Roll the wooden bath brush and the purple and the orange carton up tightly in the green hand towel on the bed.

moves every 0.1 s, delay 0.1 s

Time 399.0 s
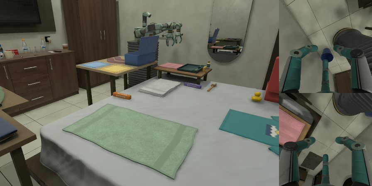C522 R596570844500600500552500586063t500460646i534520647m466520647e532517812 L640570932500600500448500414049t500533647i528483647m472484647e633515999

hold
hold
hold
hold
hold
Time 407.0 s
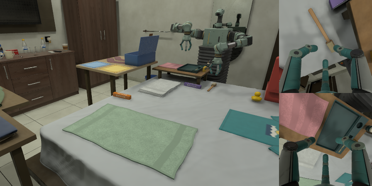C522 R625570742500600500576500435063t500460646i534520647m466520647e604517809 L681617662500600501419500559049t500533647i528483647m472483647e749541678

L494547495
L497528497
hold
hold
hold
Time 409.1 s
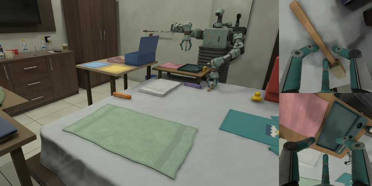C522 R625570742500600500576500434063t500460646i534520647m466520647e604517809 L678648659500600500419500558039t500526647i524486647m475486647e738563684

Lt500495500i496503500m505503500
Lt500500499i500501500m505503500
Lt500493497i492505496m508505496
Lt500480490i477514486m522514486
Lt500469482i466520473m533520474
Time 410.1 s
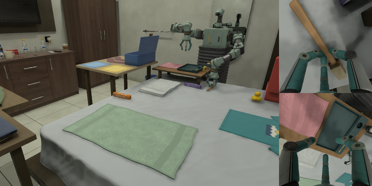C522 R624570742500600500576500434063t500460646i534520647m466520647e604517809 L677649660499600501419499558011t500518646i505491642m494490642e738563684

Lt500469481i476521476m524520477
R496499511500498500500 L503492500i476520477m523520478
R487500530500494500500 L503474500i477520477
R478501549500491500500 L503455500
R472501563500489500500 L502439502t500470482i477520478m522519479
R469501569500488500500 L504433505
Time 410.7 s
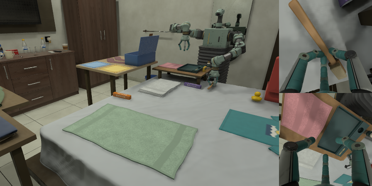C522 R621570750500600500579500439063t500460646i534520647m466520647e602518815 L678642659500600500419500558011t500518646i505490642m494490642e740560683

R469501570500487500500 L507433508500499500500
R469502569500487500500 L513433513500498500500
R469502569500487500500 L519433518500495500500i478520478e528463490
R469502569501487500500e503518567 L525433524500493500500t500471483m522519480
R469501570501487500500 L530433529501491500500i478520479
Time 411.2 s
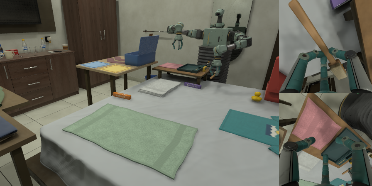C522 R608571776500600499588500453063t500460646i534520647m466520647e598523842 L681617663500600500417500556011t500518646i505490642m494490642e748544678

R469502570501487500500 L533435531501490500500
R469501569501487500500 L535436533501490499500
R469501568500487500500 L534435533500490499500
R469501568500487501500 L535436534501491499500i478519479
R474501558500489501500 L535437534501491499500m521519480
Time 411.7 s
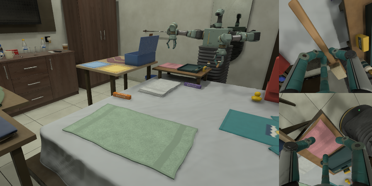C522 R596572801501600500595499468063t500460646i534520647m466520647e602529868 L693593675500600499411500545011t500518646i505490642m495490642e763531675

R483500540 L535437534501491500500
L530447528501492500500
R498499507501499500500 L521464518
L511481509501497499500
R501499500
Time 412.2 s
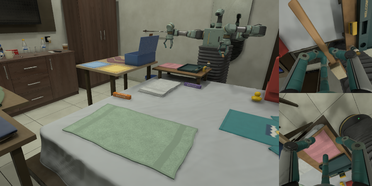C522 R590573814500600500597500476063t500460646i534520647m466520647e607533880 L704574685499600500407500536011t500518646i505490642m494490642e774520677

hold
hold
hold
hold
hold
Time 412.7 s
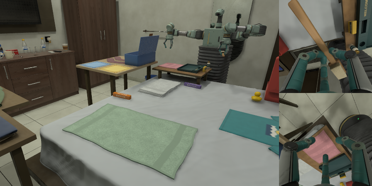C522 R590573814500600500597500476063t500460646i534520647m466520647e607533880 L704573686500600500407500536011t500518646i505490642m494490642e774519677

R502498499 L502499499
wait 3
L501499500
hold
hold
B500500502
B501500508
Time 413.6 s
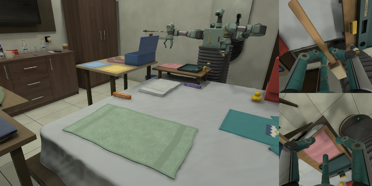C522 R591573814500600500597500476063t500460646i534520647m466520647e607532880 L704573685500600500407500536011t500518646i505490642m494490642e774519677

B501500517
B501501526
B502501535
B502501544
B503501553
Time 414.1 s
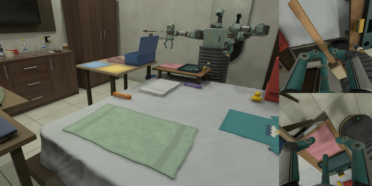C522 R591573801500600500599500484063t500460646i534520647m466520647e603532870 L714573682500600500404500528011t500518646i505490642m494490642e782519679

B503501560
B504501567
B503501573
B504501578
L502499501 B504502582
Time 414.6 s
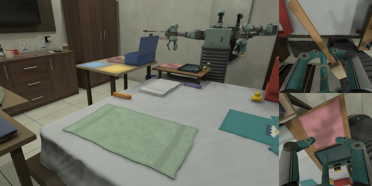C522 R595573767500600500600500506063t500460646i534520647m466520647e592532839 L742573679500600500400500506011t500518646i505490642m494490642e808519691

B505502586
B504502588
B505501589
B504502589
B505502589
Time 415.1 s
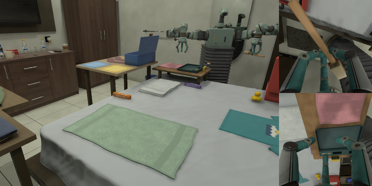C522 R614573725500600500593500536063t500460646i534520647m466520647e589532794 L780573685500600500403500476011t500518646i505490642m494490642e840519715

B504502587
B504501585
B504501581
B504501576
B504501570
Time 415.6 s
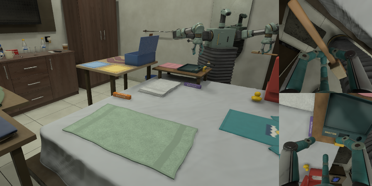C522 R643573691500600500579500561063t500460646i534520647m466520647e600532749 L814573701500600500414500449011t500518646i505490642m494490642e862519748

B503501563
B503501556
B502501549
B502501541
B502501531
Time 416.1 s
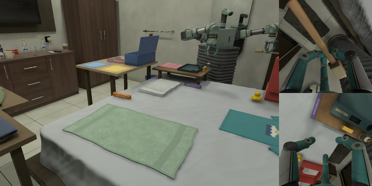C522 R668573674500600500565500576063t500460646i534520647m466520647e615532720 L834573718500600500426500433011t500518646i505490642m494490642e872519775

B502501522
B501500513
hold
hold
hold
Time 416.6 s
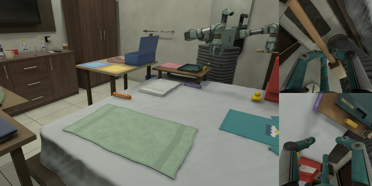C522 R676573669500600500561500580063t500460646i534520647m466520647e622532711 L839573723500600500430500428011t500518646i505490642m494490642e874519784

hold
hold
R482510494504500497500 L501499501500492500500
R462521488507500494500 L500499501500485500500
R444532481511501491500 L500499501500478500500
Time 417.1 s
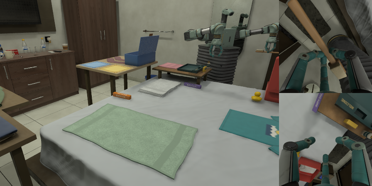C522 R674574669501600502561498580063t500460646i534520647m466520647e621533711 L839573723500600500432500427011t500518646i505490642m494490642e874519784

R436537479512501490500 L499498501500475500500
R434538478512501490500 L499498502500474500500
R434539478512501490500 L500499501500474500500
R435540479512501490500 L501499501500474500500
R438542481512501490500 L501499501500474500500
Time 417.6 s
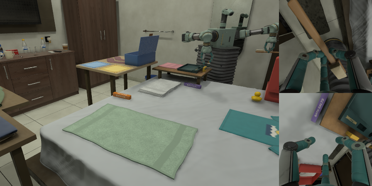C522 R651588661514597518560477577063t500460646i534520647m466520647e617537716 L838573723500600500458500409011t500518646i505490642m494490642e874520783

R445550486510501492500 L501499502500474500500
R454557491507500494500 L500499502500474500500
R466565499504500497500 L500499502500474500500
R476571505 L500499501500474500500
R483574510 L501499502500474500500
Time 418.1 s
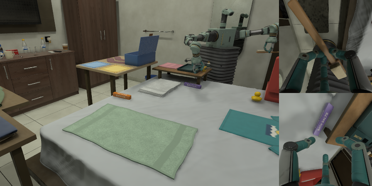C522 R633608656524592530557462573063t500460646i534520647m466520647e623542709 L838573723500600500491500400011t500518646i505490642m494490642e874522783

R488572511e511524491 L501499502500474500500
R491553509 L500499502500474500500
R495531506 L500499501499474500500
L500499501499474500500
L501499501500475500500
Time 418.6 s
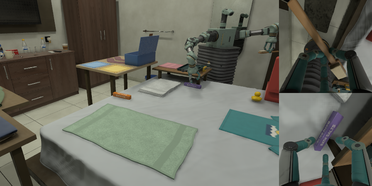C522 R628630659524592530557462573063t500460646i534520647m466520647e626550707 L838573723500600500525500403011t500518646i505490642m494490642e874524783

L501498502500482500500
L500499501500489500500
L500499501
hold
hold
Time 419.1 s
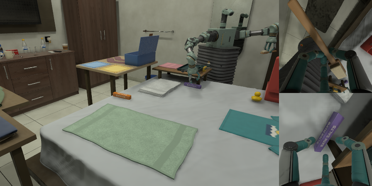C522 R628631659523593529558462573063t500460646i534520647m466520647e626550707 L838573723500600500543500410011t500518646i505490642m494490642e874525782

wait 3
R504508505498500501500
R508518510497500502500
R511526514496500503500
R511528515
R511525514497501502500
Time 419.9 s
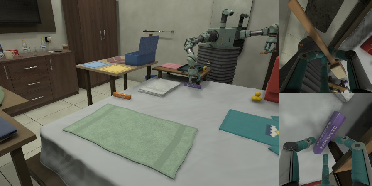C522 R630635661522594527558465573063t500460646i534520647m466520647e624550709 L838573723500600500543500410011t500518646i505490642m494490642e875525782

R509521512
R507518509
R505515507t500504500i496498500m504498500
R503511504500500500500t500511500i490494500m510494500
R502507502t500511500i490494500m510494500
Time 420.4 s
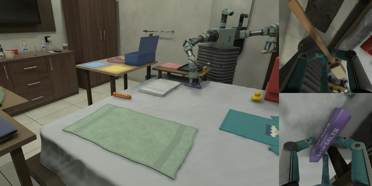C522 R633644665520595525559468574062t500461646i534520647m466520647e623552711 L838573723500600500543500410011t500518646i505490642m494490642e875525782

Rt500511500i490494500m510494500
Rt500505498i493495497m507495497
Rt500517493i478486488m522486488
Rt500529485i466478475m534478475
Rt500532483i466478474m534478474
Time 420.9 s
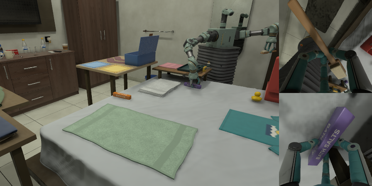C522 R633646665520595525559468574038t500470646i521514645m479515645e623553710 L838573723500600500543500410011t500518646i505490642m494490642e874525782

Rt500536480i476480481m524480481
Rt500538479i485480487m514480488
Rt500537480i486479487m513479488
Rt500535481i486477486m513478487
Ri481480482m512477487
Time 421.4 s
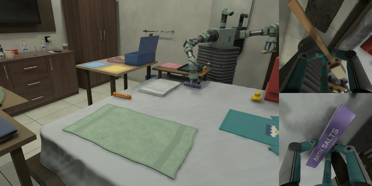C522 R633646665520595525559468574021t500471646i506512639m495512639e623553710 L838573723500600500543500410011t500518646i505490642m494490642e874525782

R499498500
R496495496i482479481m511476487
R492490491
R489479487i481480482m519480482
R487467485
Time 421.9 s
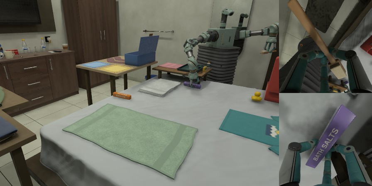C522 R632645664521595525559467574021t500470646i505512640m495512639e624553710 L838573723500600500543500410011t500518646i505490642m494490642e875525782

R488456484
R492447484499499501500i481480481
R500439484498495502500
R509433485496491503500
R519429486494488504500
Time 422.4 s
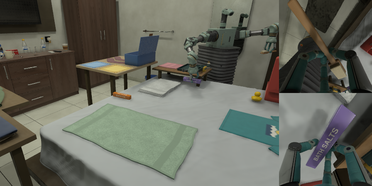C522 R629628657519595525558469575021t500471646i505512640m495512639e624549709 L838573723500600500543500410011t500518646i505490642m494490642e875525782

R525429488493487504500
R534432491493485504500
R543437495493484504500
R553446501494482503500
R561455506494481502500
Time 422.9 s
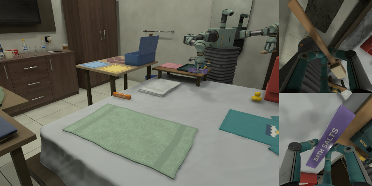C522 R640604653510598519544478587021t500471646i505512640m495512639e621541711 L838573723500600500543500410011t500518646i505490642m494490642e875525782

R567465512495481501500e508490490 Le499500498
R571472515495481500500
R573477518496481500500
R573479518496481499500
R573480519496481500500
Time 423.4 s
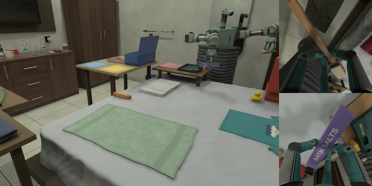C522 R665592657505599514522485596021t500471646i505512640m495512639e623538708 L838573723500600500543500410011t500518646i505490642m494490642e874525782

R573479518496482500500
R573479519496482500500
R573479519496482500500
R574479519496481499500
R574480519496481500500
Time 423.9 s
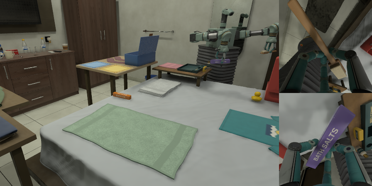C522 R692585663502600510498490600021t500471646i505512640m495512639e633536699 L838573723500600500543500410011t500518646i505490642m494490642e874525782

R573479518496481500500
R573480518496481500500
R573479518496482499500
R573480519496482499500
R573480519495482499500
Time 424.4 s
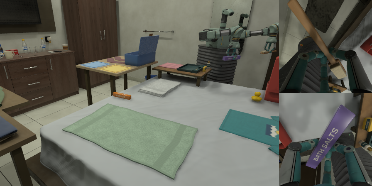C522 R719578669500600505474495597021t500471646i505512640m495512639e651531687 L839573723500600500543500410011t500518646i505490642m494490642e874525782

R569481518495482500500
R551485514496487500500
R530490509498492500500
hold
hold
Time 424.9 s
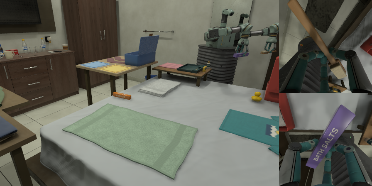C522 R740573674499600500457500590021t500471646i505512640m495512639e671526680 L839573723500600500543500410011t500518646i505490642m494490642e874525782

R500498501
hold
hold
B498499501
B494498503
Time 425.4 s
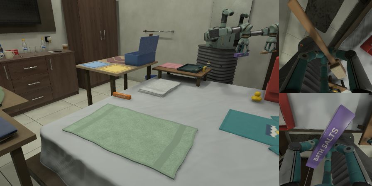C522 R741573674500600500457500590021t500471646i505512640m495512639e672526680 L839573723500600500543500410011t500518646i505490642m494490642e875525783

B488497505
B483496506
B477495508
B473493510
B468492513
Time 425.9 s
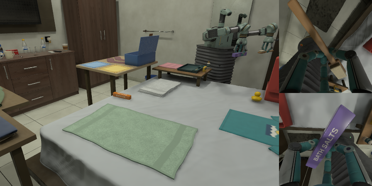C522 R738573680500600500455500589021t500471646i505512640m495512639e669525684 L835573731500600500545500411011t500518646i505490642m494490642e871525790

B464490514
B459489516
B455488517
B450487519
B446486521
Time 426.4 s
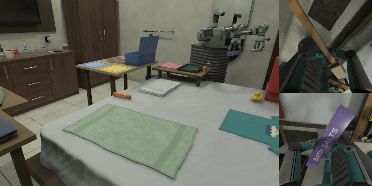C522 R731573696500600500450500587021t500471646i505512640m495512639e663525695 L825573752500600500550500413011t500518646i505490642m494490642e858525811

B443485522
B440484523
B436483524
B433482526
B431481527
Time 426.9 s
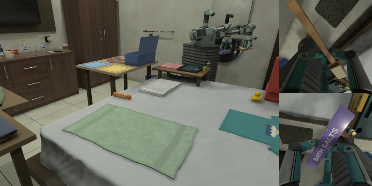C522 R719573719500600500443500582021t500471646i505512640m495512639e651525712 L809573782500600500557500418011t500518646i505490642m494490642e837525843

B428480528
B426480529
B425479529
B424479530
B422478530
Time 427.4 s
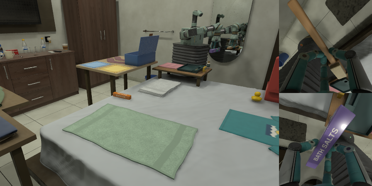C522 R702573745500600500435500576021t500471646i505512640m495512639e635526732 L785573817500600500564500424011t500518646i505490642m494490642e808525880

B421479531
B421478530
B421478531
B421478530
B422479530
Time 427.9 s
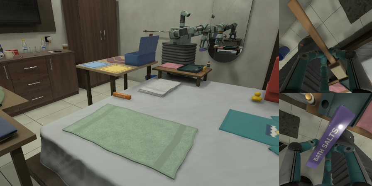C522 R681573772500600500428500569021t500471646i505512640m495512639e616526752 L755573852500600500572500431011t500518646i505490642m494490642e771525917

B423479530
B424479530
B425479529
B427480528
B430481527
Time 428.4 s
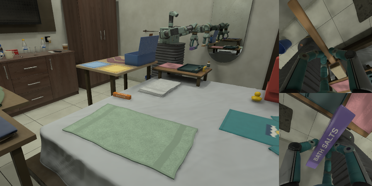C522 R657573796500600500421500561021t500471646i505512640m495512639e595526769 L723573883500600500579500439011t500518646i505490642m494490642e732525949

B433482526
B435483525
B438483524
B441484523
B445485521
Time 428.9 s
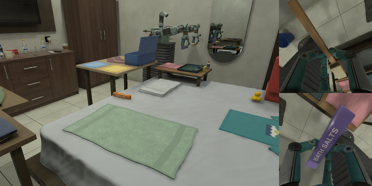C522 R635573814500600500416500554021t500471646i505512640m495512639e575526782 L693573907500600500584500446011t500518646i505490642m494490642e696525974

Rt500535482 B449487520
B453488518
B457489517
B462490515
B467491513
